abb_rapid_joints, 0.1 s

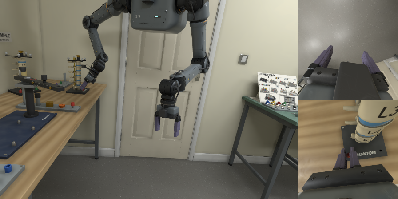R joints -1 73 -88 110 42 -58 -71, 174 -478 868, 37 -45 -82, -78 -63 -1, 14. L joints -26 7 0 106 -1 -80 1, 272 301 841, 0 11 -99, -5 -99 -11, 94. Torso joints 615. Base. Camera 960 623 1213, -81 -51 -29, -56 82 11
T_ROB_R: MoveAbsJ [-1.0,73.3,-87.9,109.7,41.8,-57.6,-71.3], vmax, fine, tool0;
T_ROB_R: g_MoveTo 14.5;
T_ROB_L: MoveAbsJ [-25.9,6.8,0.4,106.0,-1.4,-80.1,1.0], vmax, fine, tool0;
T_ROB_L: g_MoveTo 94.0;
Set_torso [615.3];
Set_base [0.0,0.0,0.0];

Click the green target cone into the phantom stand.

T_ROB_R: MoveAbsJ [-1.0,73.2,-87.9,109.5,41.7,-57.5,-71.2], vmax, fine, tool0;
T_ROB_R: g_MoveTo 0.4;
Set_base [-0.1,-0.2,0.0];
